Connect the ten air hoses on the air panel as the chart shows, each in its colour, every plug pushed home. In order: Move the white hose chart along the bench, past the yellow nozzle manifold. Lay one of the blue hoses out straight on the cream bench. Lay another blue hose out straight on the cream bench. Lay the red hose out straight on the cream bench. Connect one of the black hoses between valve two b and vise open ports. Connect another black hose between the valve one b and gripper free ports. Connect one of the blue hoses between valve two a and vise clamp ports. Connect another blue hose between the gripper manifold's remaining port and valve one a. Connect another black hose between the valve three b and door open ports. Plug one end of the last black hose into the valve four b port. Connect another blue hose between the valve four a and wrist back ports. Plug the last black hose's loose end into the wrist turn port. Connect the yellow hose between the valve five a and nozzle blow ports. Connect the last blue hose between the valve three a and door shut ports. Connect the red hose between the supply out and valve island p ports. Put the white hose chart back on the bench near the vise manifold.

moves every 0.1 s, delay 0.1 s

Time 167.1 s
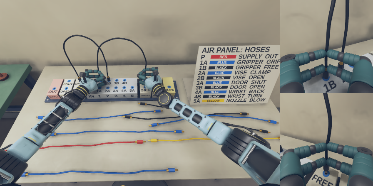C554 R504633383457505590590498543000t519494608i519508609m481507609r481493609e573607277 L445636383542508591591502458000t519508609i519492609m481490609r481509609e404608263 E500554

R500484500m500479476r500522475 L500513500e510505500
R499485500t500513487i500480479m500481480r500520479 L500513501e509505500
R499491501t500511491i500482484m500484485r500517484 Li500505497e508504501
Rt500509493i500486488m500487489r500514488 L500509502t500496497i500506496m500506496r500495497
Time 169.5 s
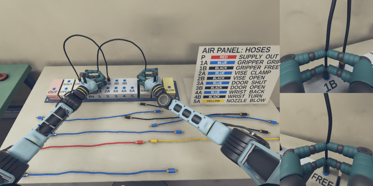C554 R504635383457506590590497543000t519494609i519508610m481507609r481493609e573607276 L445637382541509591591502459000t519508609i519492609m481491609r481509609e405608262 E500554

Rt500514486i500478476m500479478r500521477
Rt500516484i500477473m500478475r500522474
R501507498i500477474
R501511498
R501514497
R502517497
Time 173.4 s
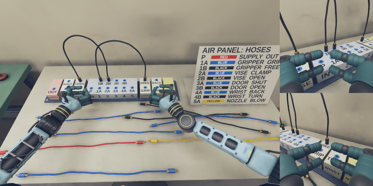C554 R518635354451512586586496550015t519484609i519516609m481516609r481484609e598604256 L433635353542511590590503458011t519514608i519487607m481487607r481513608e391603234 E500554

R527496493488480490500 L518496491495504506500m500499501
R535495492487480490500 L525496490494505507500
R542495490487481489500 L530495487494506508500
R552494488486482488500 L537494485493506509500
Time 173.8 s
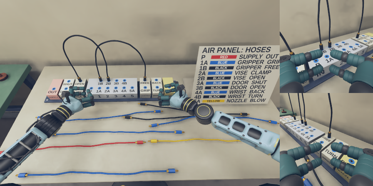C554 R525635351436528571573495568015t519484609i519516609m481516609r481483609e609592258 L438634350544518588589506454013t519514609i519486609m481486609r481514609e388600234 E500554

R560494486485484487500 L544493483493507510500
R566494485485486486500 L549493482492507510500e491491518
R569494484486488486500 L551493481492508510500
R571496484487491486500 L551495480491507511500
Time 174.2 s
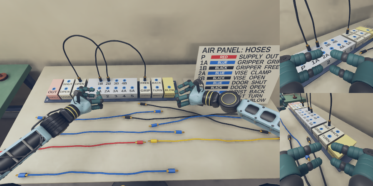C554 R543633346429547553559497581015t519484609i519516609m481516609r481483609e617579256 L451632346548530583584511447013t519514609i519486609m481486609r481514609e386597237 E500554

R571497484488493486500 L551497480491508511500
R571499484489494485500 L551499480491508511500
R571502484490495485500 L550501481491509511500
R571504484490496484500 L549503482490509512500
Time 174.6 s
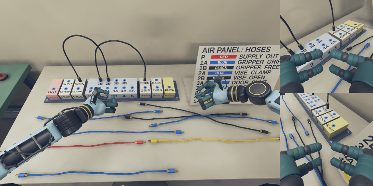C554 R565633341434564539551500586015t519484609i519516609m481516609r481483609e621568251 L468632339549543576578516440013t519514609i519486609m481486609r481514609e386598245 E500554

R571506485491496484500 L549506482490509512500e523514533
R570507485492497484500 L548508482490509512500
R570509485494497484500 L548509483490509512500
R570511485495498484500 L546511483490509513500
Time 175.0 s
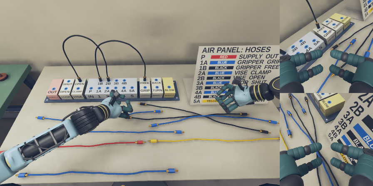C554 R588635336444577529547501588015t519484609i519516609m481516609r481483609e622563249 L483634334549557566570519431013t519514609i519486609m481486609r481514609e393603254 E500554

R569513485495498484500 L546513483489509513500
R569515485495498484500 L545514483489510514500
R568516485495497484500 L544516484488510514500
R567516485496497484500 L543516485488510515500e548506533
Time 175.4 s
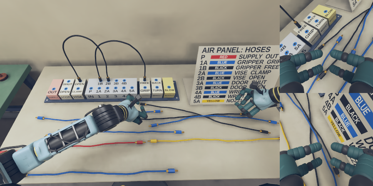C554 R611639331457587524545498589015t519484609i519516609m481516609r481483609e623562248 L498638328545571554560521423013t519514609i519486609m481486609r481514609e406608264 E500554

R565516486496496483500 L542516485487511516500e550502533
R560515487496496483500 L539515486487511517500e551497533
R554514488495495484500 L535514488486512517500
R545512490495495485500 L530512490486512517500
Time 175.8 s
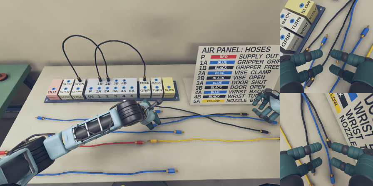C554 R632644326472594518540495591015t519484609i519516609m481516609r481483609e622564250 L512644323537585539547519414013t519514609i519486609m481486609r481514609e421610274 E500554

R538511491494494486500 L525510491486512517500
R530509493494494487500 L520508493486512518500
R523508494494494487500 L516506494486512518500
R517507496493494487500 L512505496486512518500
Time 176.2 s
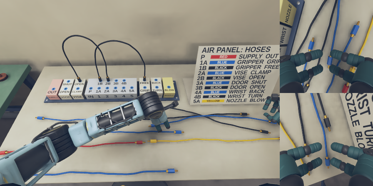C554 R646648323485598511533495594015t519484609i519516609m481516609r481483609e620568253 L521649320523595521532513406013t519514609i519486609m481486609r481514609e437606281 E500554

R511507497493494488500 L509505497486511517500
R506512499494495490500 L505512498489509514500
R502518499495496493500 L502518499492507510500
R500516499e493508511 L500516499
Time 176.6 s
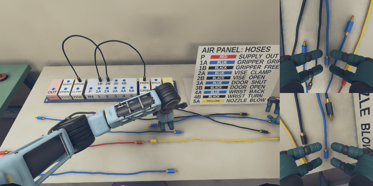C554 R651651322497600503527498596015t519484609i519516609m481516609r481483609e619570257 L524651319505600504518503402013t519514609i519486609m481486609r481514609e451600286 E500554

R499510499e495504508
hold
L499501498500500500500
hold
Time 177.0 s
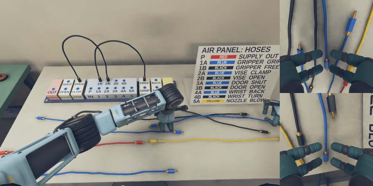C554 R651656322500600500525500597015t519484609i519516609m481516609r481483609e617572259 L524656318500600500514500401013t519514609i519486609m481486609r481514609e454599286 E500554

hold
hold
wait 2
R497498498 L498499499
hold
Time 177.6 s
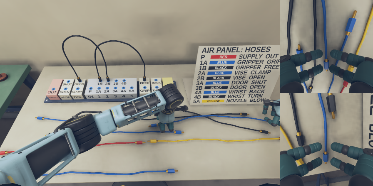C554 R651656322500600500525500597015t519484609i519516609m481516609r481483609e617572259 L524656318500600500514500401013t519514609i519486609m481486609r481514609e454599286 E500554

hold
hold
hold
R500508499500501500500 L498508500500498500500
R500517498 L498517500500496500500
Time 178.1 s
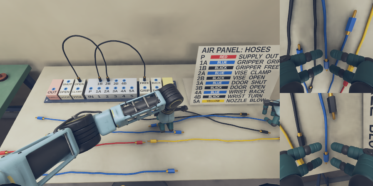C554 R651656322500600500525500597015t519484609i519516609m481516609r481483609e617571259 L524656318500600500514500401013t519514609i519486609m481486609r481514609e454599286 E500554

R500523498 L498523500
R500523498 L499523500
R500518499 L499519499
R499514499 L499514498
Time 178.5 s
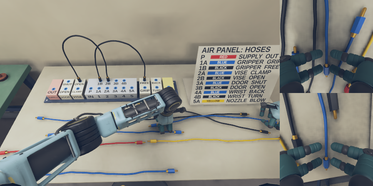C554 R651662322499600500526500597015t519484609i519516609m481516609r481483609e615575262 L524662319500600500517500402013t519514609i519486609m481486609r481514609e455600284 E500554

L498508499
hold
Rt500499500 Lr500501500
R499502499
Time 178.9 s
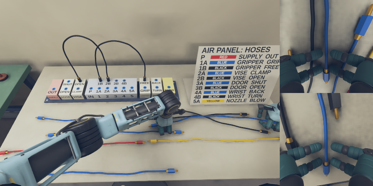C554 R652665322500600500526500597015t519485609i519516609m481516609r481484609e614577264 L524665319500600500517500402012t519514609i519486609m481486608r481513609e456601284 E500554

Rm500501501 Lr500502501
Ri500501501r500500501 Li500499501m500499501
Rt500504501i500496501m500496501r500504501 Lt500496501i500504501m500504501r500496501
hold
Rt500505500i500495500m500495500r500505500 Lt500496501i500504501m500504501r500496501
Rt500505500i500495500m500495500r500505500 Lt500496501i500504501
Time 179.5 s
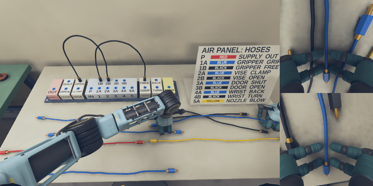C554 R652665322500600500526500597009t519487609i519513609m481513609r481487609e614578264 L524665319500600500517500402006t519511609i519489609m481489608r481511608e457601284 E500554

Rt500505500i500495500m500495500r500505500 Lt500495500i500505500m500499500r500501500
Rt500504501i500496501m500501501r500499501 Lt500495500i500505500m500499500r500501500
Rt500505500i500495500 Lt500497498i500505497m500505497r500495497
Rt500503498i500495497m500494497r500506497 Lt500491492i500514488m500515489r500485489
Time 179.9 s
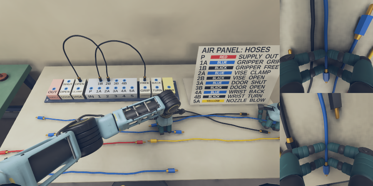C554 R652665322500600500526500597001t519492609i519509609m481510609r481490609e614578265 L524665319500600500517500402001t519508609i519491609m481489609r481511609e457601284 E500554

Rt500509492i500485488m500484488r500516488 Lt500486486i500521478m500522479r500478479
Rt500514485i500478477m500477478r500522478 Lt500484484i500522475m500522476r500478476
Rt500516484i500477475m500477475r500523475 Lt500485485i500522477m500522477r500478477
Rt500515485i500478476m500478476r500522476 Lt500485486i500521478
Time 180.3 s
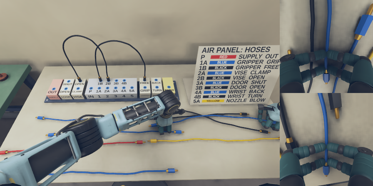C554 R652665322500600500526500597000t519493608i519508608m481509608r481491608e614578264 L524665319500600500517500402000t519507608i519493607m481491607r481509608e456601284 E500554

Ri500479477m500478477r500522477 Lm500521478
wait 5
R499498499 L499499499
R499494499 L499494499
R498482499 L499482499
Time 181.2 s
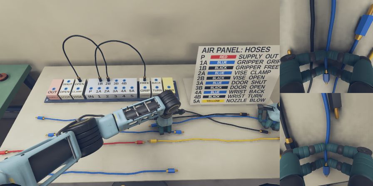C554 R652665322500600500526500597000t519493608i519507608m481508608r481491608e614577264 L524665319500600500518500402000t519507608i519493607m481491607r481509607e456601284 E500554

R498465499t500514487i500480479m500479479r500521479 L499465500t500486487i500520480m500520480r500480480
R497450498t500512490i500483484m500482484r500518484 L500451499t500488490i500517484m500518484r500483484
R497442498t500509493i500486488m500485488r500515488 L500444499t500490492i500515487m500515487r500485487e497487513
R497450498500501500500 L500452499t500489491i500517485m500517485r500483485
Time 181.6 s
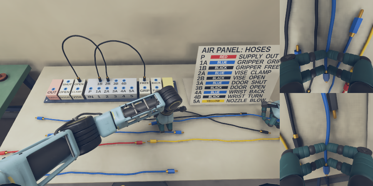C554 R651657322500600500526500597000t519493608i519507608m481508608r481491608e617572259 L524657319500600500518500402000t519507608i519493607m481491608r481509608e454600285 E500554

R498468499t500511491i500484486m500483485r500517485 L500469500t500487489i500518482m500519482r500481482
R499485499t500512489i500482483m500481482r500519482 L499486499t500486487i500520479m500521479r500479479
R499495499t500514487i500480480m500479479r500521479
Rt500512490i500483484m500482483r500518483 L499498499t500488490i500517484m500518484r500482484
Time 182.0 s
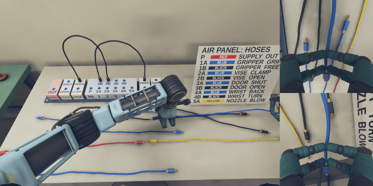C554 R651645322500600500526500596000t519493608i519507608m481508608r481491608e620567255 L524645319500600500517500402000t519507608i519493607m481491608r481508608e454597288 E500554

Rt500509493i500486489m500485488r500515488 Lt500491493i500513489m500514488r500486488
Rt500507495i500489492m500488491r500512491 Lt500493495i500510492m500511492r500489492 B500501500
B497509504
B493523511
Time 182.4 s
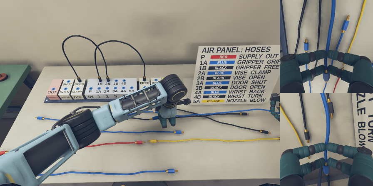C554 R651645322500600500526500596000t519493608i519507608m481509609r481491609e620566255 L524645319500600500518500402000t519507608i519493608m481491608r481509608e454597288 E500554

Ri500489491 B487538519
B484548524
B482552526
B484549524
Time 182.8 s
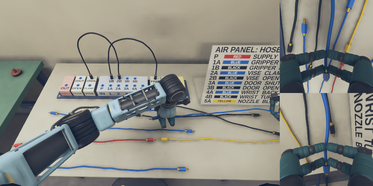C554 R649645322500600500526500596000t519493608i519507608m481509609r481491609e619566254 L523645318500600500518500402000t519507608i519493608m481491608r481509608e451597287 E500554

B487539520
B492525512
hold
hold
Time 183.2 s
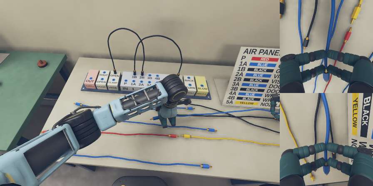C554 R652644322501600500526500596000t519493608i519507608m481509609r481491609e622567256 L525644319500600500518500402000t519507608i519493608m481491608r481509608e457597289 E500554

hold
hold
hold
hold
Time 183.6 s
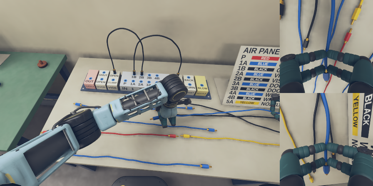C554 R651645322500600500526500596000t519493608i519507608m481509609r481491609e619567255 L524645319500600500517500402000t519507608i519493608m481491608r481509608e453597288 E500554

hold
hold
hold
hold
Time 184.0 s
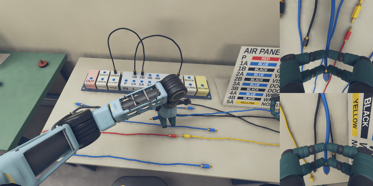C554 R651645322500600500526500596000t519493608i519507608m481509609r481491609e620566255 L524645319500600500518500402000t519507608i519493608m481491608r481509608e454597288 E500554

hold
R496491499503502503500 L497493499503498496500
R493486500505504507500 L495487500507495492500
R485485501508506512500 L491486502511492488500
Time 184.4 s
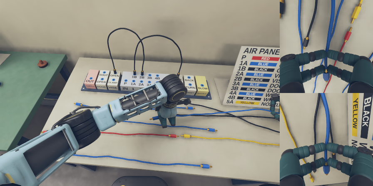C554 R651644322500600500527500596000t519493608i519507608m481509609r481491609e620566255 L524644319501600500518500402000t519507608i519493608m481491608r481509608e453597288 E500554

R476487503509507516500t500508494i500488490m500487489r500514489 L486488505514491486500t500492494i500512491m500513490r500487490
R463488506509507519500 L480491508516489487500t500490492i500514488m500515487r500485487
R452488509508507521500t500510492i500486488m500485487r500516487 L475491511517489488500t500489491i500516486m500517485r500483485
R443488512507506522500t500511490i500484485m500483484r500518484 L472491513517488489500t500488489i500518483m500519482r500481482
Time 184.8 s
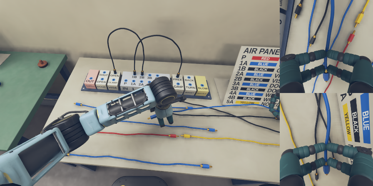C554 R644640323485598510534496594000t519493608i519507608m481509609r481491609e621563251 L521640321514598515528511405000t519507608i519493608m481491608r481509608e443602286 E500554

R437488513506505521500t500513489i500482482m500481481r500520481 L469490515516489490500t500486487i500519480m500520479r500480479
R434488513505504520500t500514487i500480479m500479478r500521478 L468490516515489492500t500485485i500521477m500522476r500478476
R432487514504503519500t500515485i500479476m500478475r500522475 L468491517513490493500t500485486m500522477
R431488514504502519500i500479477 L468491517513490493500
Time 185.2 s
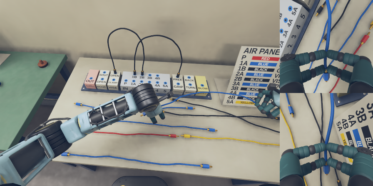C554 R625637328465592518540497591000t519493608i519507608m481508609r481491609e622562248 L512637326522591534542523412000t519507608i519493608m481491608r481508608e430605282 E500554

R431488514504501518500 L468492517512490494500i500520478m500519480r500482481e468499490
R431489514504501517500r500522476 L467492518512490494500t500486487i500519480m500519481r500482482
R431490514505501517500m500478476 L467492518511490493500t500487489i500517484m500516484r500485485
R431490514505501517500 L466492518511490493500t500489491i500515487m500515487r500486488
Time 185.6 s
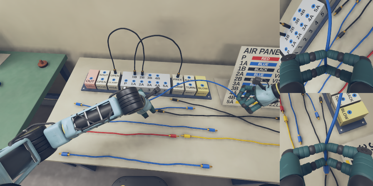C554 R603633333448582523542501591000t519493608i519507608m481508609r481491608e622562249 L502634333524584549553531421000t519507608i519494607m481493607r481506607e419605279 E500554

R432490515506501518500 L466492518511490492500t500490493i500513490m500512490r500489490
R431491515507501517500 L465492518512490492500t500492494i500511492m500510492r500491492
R431492515508501517500t500515486m500480478r500521477e494517511 L465492519512491491500t500493495i500510493m500507494r500494495
R431493514508501517500e493517511 L464493519512491490500t500492495m500508494r500493495
